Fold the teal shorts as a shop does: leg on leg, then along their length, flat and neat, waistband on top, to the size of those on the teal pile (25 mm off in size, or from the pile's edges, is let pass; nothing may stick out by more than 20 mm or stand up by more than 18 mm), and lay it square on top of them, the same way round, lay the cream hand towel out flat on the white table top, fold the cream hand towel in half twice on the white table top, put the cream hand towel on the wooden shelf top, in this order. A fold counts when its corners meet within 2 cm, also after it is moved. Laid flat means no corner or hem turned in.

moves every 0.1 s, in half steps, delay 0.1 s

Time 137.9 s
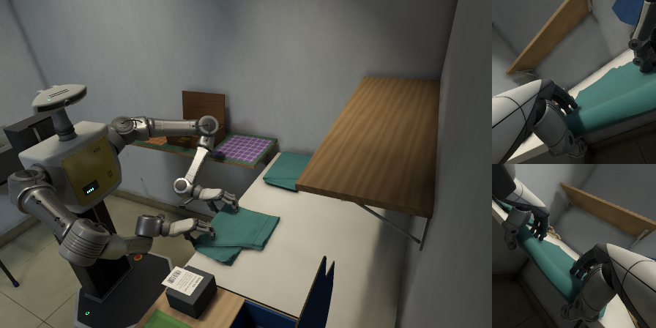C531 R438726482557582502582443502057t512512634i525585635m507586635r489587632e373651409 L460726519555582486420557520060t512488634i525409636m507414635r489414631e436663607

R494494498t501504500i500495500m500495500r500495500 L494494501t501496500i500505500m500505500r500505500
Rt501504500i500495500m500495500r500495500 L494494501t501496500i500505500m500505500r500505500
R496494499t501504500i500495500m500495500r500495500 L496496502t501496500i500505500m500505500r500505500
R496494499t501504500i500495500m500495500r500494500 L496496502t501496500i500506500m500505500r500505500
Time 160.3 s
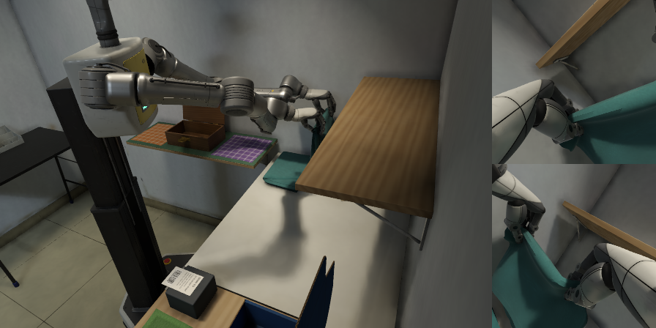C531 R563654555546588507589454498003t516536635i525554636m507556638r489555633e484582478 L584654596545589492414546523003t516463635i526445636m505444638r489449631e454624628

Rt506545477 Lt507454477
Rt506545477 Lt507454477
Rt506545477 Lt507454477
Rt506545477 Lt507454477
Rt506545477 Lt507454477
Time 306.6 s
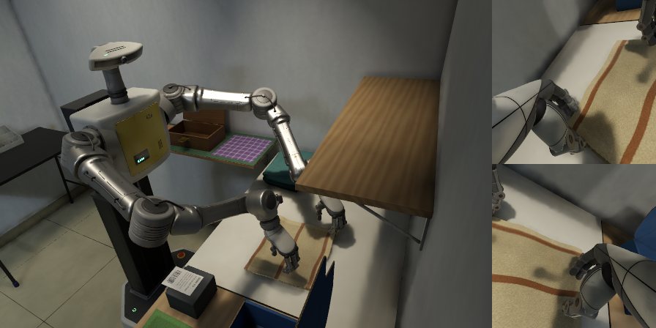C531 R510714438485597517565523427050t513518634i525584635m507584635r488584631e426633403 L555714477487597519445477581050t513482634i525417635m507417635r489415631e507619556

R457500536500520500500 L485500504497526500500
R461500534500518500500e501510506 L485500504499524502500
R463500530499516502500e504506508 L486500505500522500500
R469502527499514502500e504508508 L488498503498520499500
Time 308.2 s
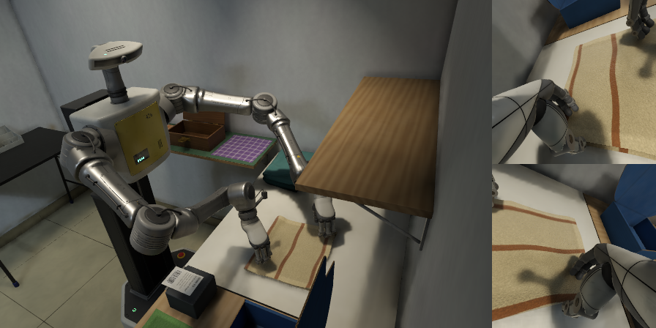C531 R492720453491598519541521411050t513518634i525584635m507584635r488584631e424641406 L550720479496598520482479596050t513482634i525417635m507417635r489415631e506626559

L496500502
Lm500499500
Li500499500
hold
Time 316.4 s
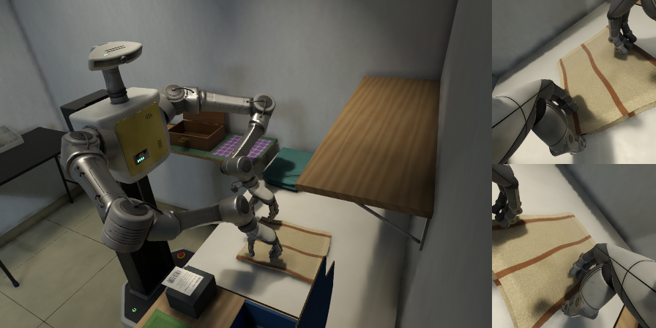C531 R492716447482598500598518496050t513518634i525584635m507584635r488584631e416625393 L495716498482598506406481530050t513482634i525416635m506416635r489415631e505634583

R435500529500530500500e485522494 L499500519501530498500
R441500527500528500500 L498500513500526500500
R449502523500524500500 L499500512498524499500
R460502518502518501500 L499500509498518499500
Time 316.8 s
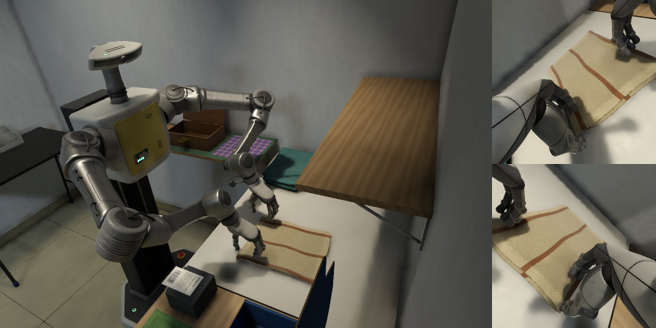C531 R479716454484599504595517475050t513518634i525584635m507584635r488584631e412630391 L495716501485598509415482550050t513482634i525416635m506416635r489415631e505631589

R471500513502512501500 L500498507500512500500
R481506509 L499504504500508500500
R492516504499502502500 L498516503
R496524502 L497524500e499512494
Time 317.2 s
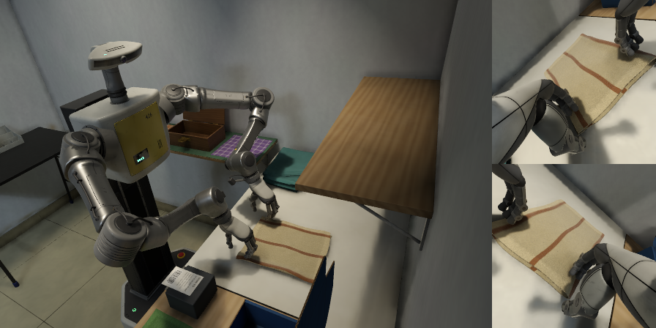C531 R474717456484599506593517468050t513518634i525584635m507584635r488584631e410634391 L495717502486599510420483557050t513482634i525416635m506416635r489415631e504630592

R497524500 L497524500
R497518500 L498516499
hold
L497500500i500500501
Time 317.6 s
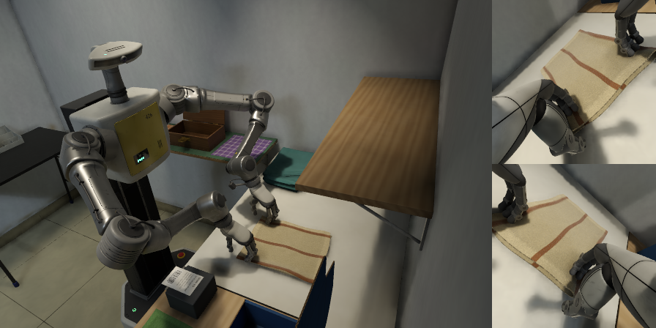C531 R474721456483598506593518467050t513518634i525584635m507584635r488584631e410638392 L495721502486599510420483557050t513482634i525417635m506416635r489415631e504633592

hold
L499500502
Rm499500501
Le508478486
L497500500e515454469
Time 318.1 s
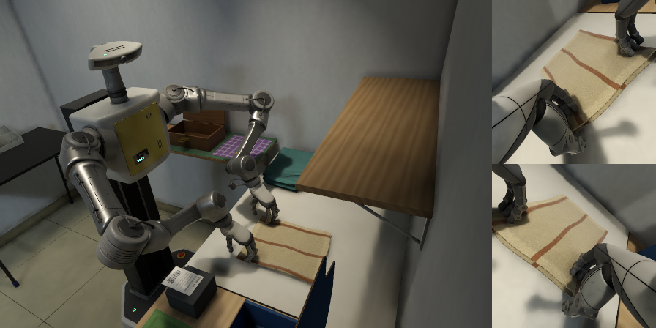C531 R474721456483598506593518467050t513518634i525584635m506584635r488584631e410638392 L495722502486599510420483557050t513482634i525417636m506416635r489415631e504633592

Le517442463
Ri500499500 Lm500501500e515440459
Le512446457
Li500500499
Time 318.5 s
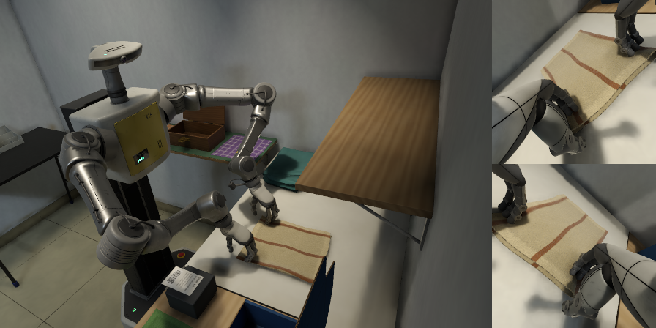C531 R474721456483598506593518467049t513518634i525583635m506584636r488584631e410638392 L495722502486599510420483557050t513482634i525417636m506416635r489415631e507622585

Rm501500500
hold
Li500499500
Rm500500499
Lm500499500
B499500500
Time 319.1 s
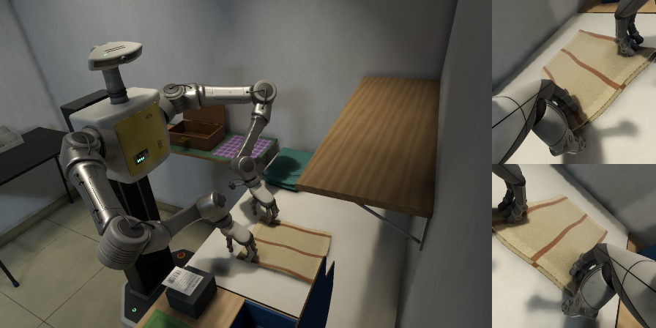C531 R474721456483598506593518467049t513518634i525583635m507583635r488584631e410638392 L495722502486599510420483557050t513482634i525416635m506417635r489415631e508618582

Ri499500500 B498500500
Li500500501 B496500500
Rm500500501 Lm500500501 B495500500
B494500500
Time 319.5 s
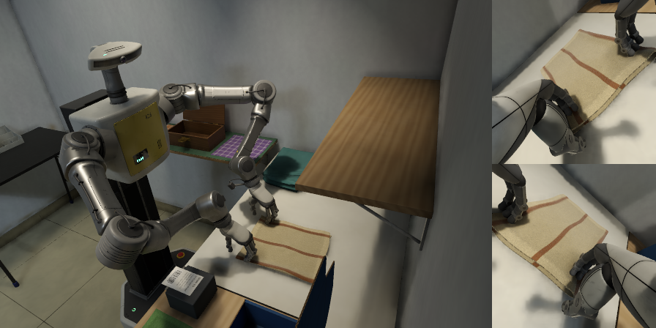C531 R473721457483598506593518467049t513518634i524583635m507584635r488584631e409638392 L494722503486599510420483557051t513482634i525416635m506416635r489415631e507618582

Ri501500500 B492500500
Lm500501500 B491500500
B491500500
B490500500
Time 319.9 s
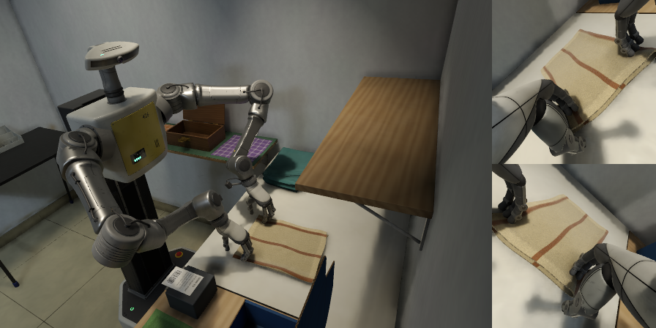C531 R470721458483598506593518467050t513518634i525584635m507584636r488584631e406638394 L491721504486599510420483557050t513482634i525416636m506416636r489415631e504618584

Lm500501500 B489500500
Li500501499 B489500500
B490500500
Rm499500500 B490500500
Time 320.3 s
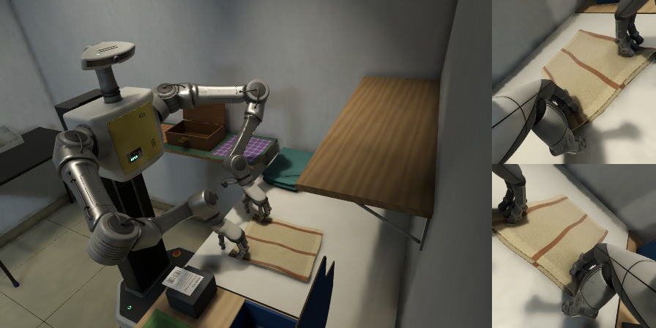C531 R466721460483598506593518467050t513518634i525584635m507584636r488584631e402638396 L487721506486599510420483557050t513482634i525416635m506416636r489415631e500618586

B491500500
Lm500501499 B491500500
Rm500500499 B492500500
B493500500
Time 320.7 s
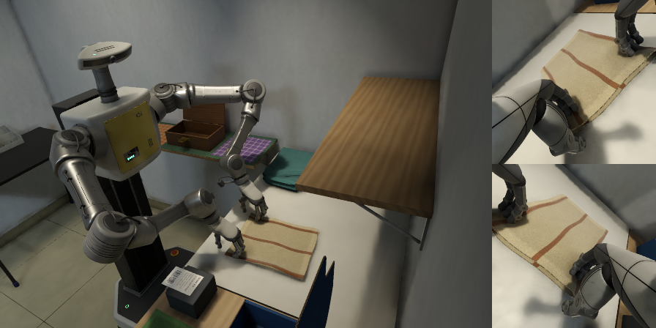C531 R462721462483598506593518467050t513518634i525584635m506584636r488584631e399638398 L484722508486599510420483557049t513482634i525417635m506417635r489415631e496618588

B494500500
Li500500501 B495500500
Lm500500501
B499500500
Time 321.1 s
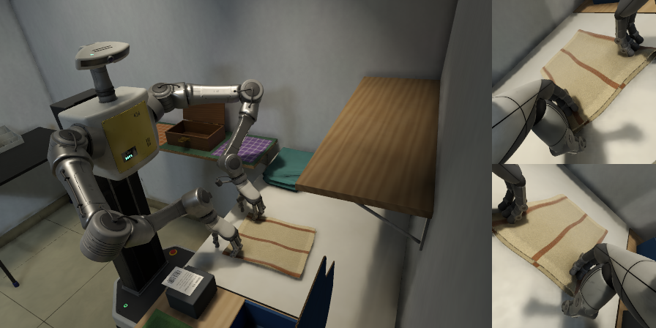C531 R460721463483598506593518467050t513518634i525584635m506584635r488584631e397638399 L482722509486599510420483557050t513482634i525416635m506417635r489415631e494618589

R500500500m501499501 L500500500
hold
Lm500499500 B499500500
hold
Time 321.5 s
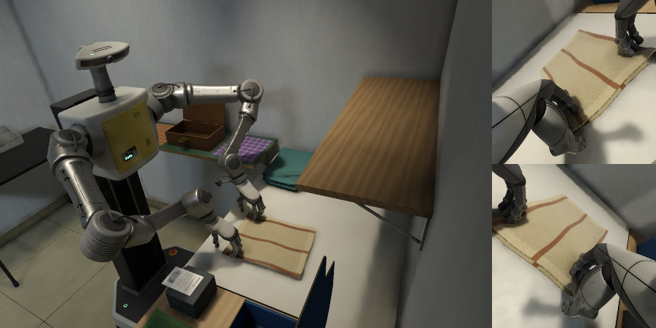C531 R460721463483598506593518467049t513518634i525583635m507583636r488584631e396638399 L482721509486599510420483557049t513482634i525417636m506417635r489415631e494618589

B498500500
B497500500
Rm499500500
Li500500499 B497500500
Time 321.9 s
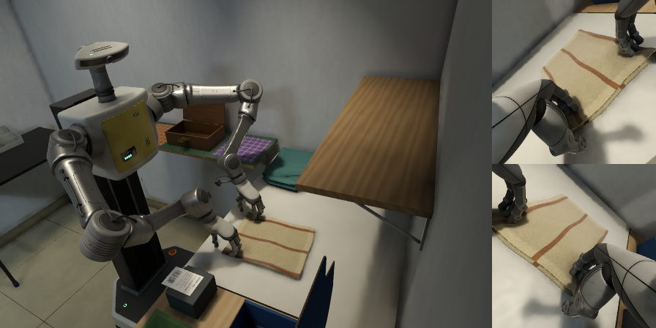C531 R459721464483598506593518467049t513518634i525584635m507583636r488584631e396638399 L481722510486599510420483557050t513482634i525416636m506416635r489415631e493618590

B497500500
Ri499500500m500500499 B496500500
B496500500
Li500501500 B496500500
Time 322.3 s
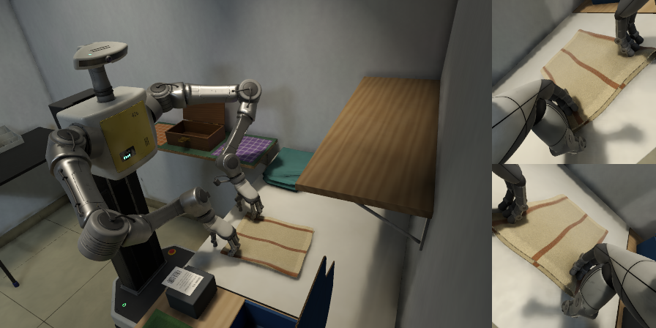C531 R458721464483598506593518467050t513518634i525584635m506584635r488584631e394638400 L480722510486599510420483557050t513482634i525416635m506416635r489415631e492618590

B496500500
B495500500
B495500500
Rm500500501 Li500500501 B495500500
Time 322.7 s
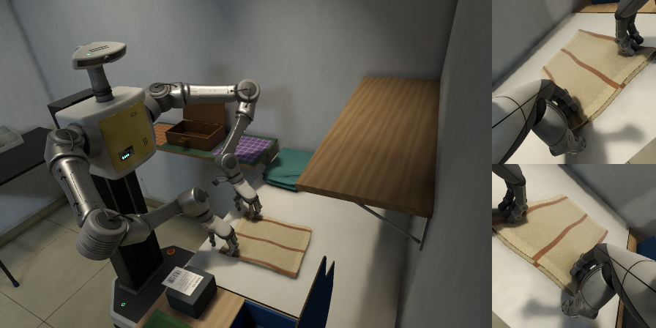C531 R456722465483598506593518467050t513518634i524584635m506584635r488584631e393638401 L478722511486599510420483557050t513482634i525416635m506416635r489415631e490618591

Ri501500501 Lm500501500 B495500500
B494500500
Ri501500500 B494500500
Rm501500500 Li500501500 B495500500
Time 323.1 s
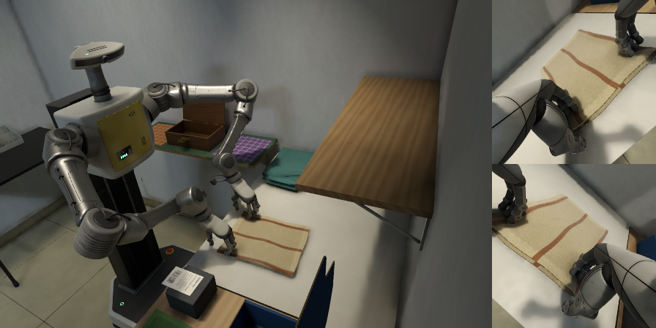C531 R454721466483598506593518467050t513518634i525584636m506584636r488584631e391638402 L476722512486599510420483557050t513482634i525416636m506416635r489415631e488618592

B495500500
Ri500499500 B494500500
B494500500
Rm500499500 B495500500
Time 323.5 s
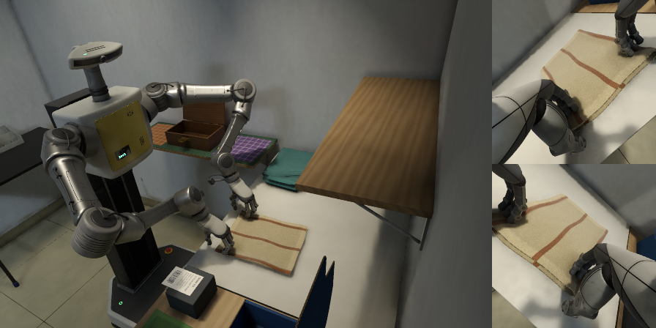C531 R452721467483598506593518467050t513518634i525584636m507584636r488584631e389638403 L474722513486599510420483557050t513482634i525416636m506416635r489415631e486618593

Li501501499 B495500500
B495500500
Ri500499499m499500499 B495500500
B495500500
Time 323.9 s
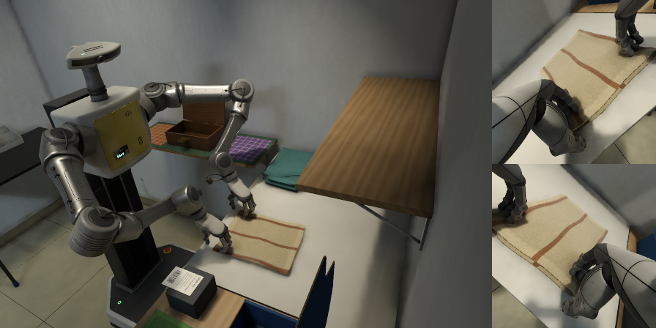C531 R450721468483598506593518467050t513518634i525584636m507584636r488584631e387638404 L472722515486599510420483557049t513482634i525417635m507417635r489415631e484618594

B495500500
Li499499500 B496500500
B496500500
B497500500
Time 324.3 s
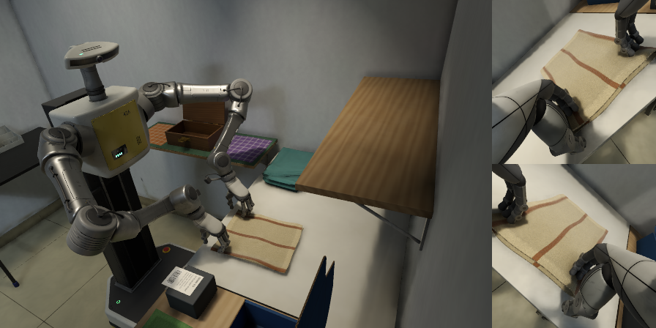C531 R448721469483598506593518467049t513518634i525583635m506584635r488584631e385638405 L470721516486599510420483557050t513482634i525417635m507417635r489415631e482618595

Ri500501501m500500501 Li500500501 B497500500
B497500500
B497500500
B498500500
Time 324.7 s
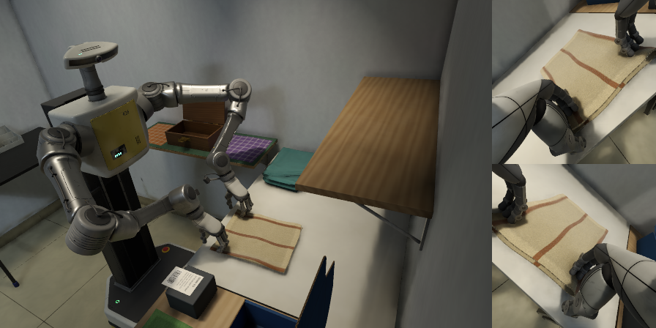C531 R447721470483598506593518467050t513518634i525584636m506584636r488584631e384638406 L469722516486599510420483557050t513482634i525416636m506417635r489415631e481618596

Rm501499500 Lm500499500 B498500500
hold
Ri499499500
B499500500
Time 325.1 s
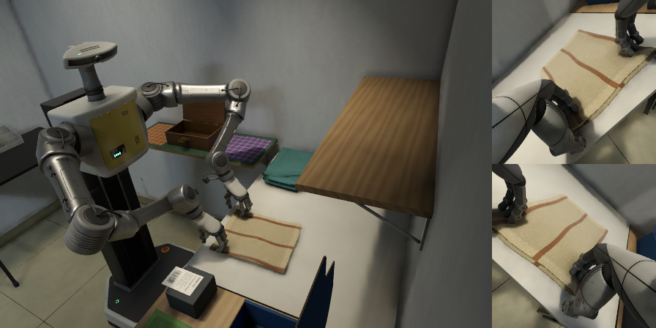C531 R447721470483598506593518467050t513518634i525584636m507584636r488584631e383638406 L468721516486599510420483557050t513482634i525416636m506416635r489415631e480618596

Lm500501500
B498500500
Li500501499 B497500500
B494500500
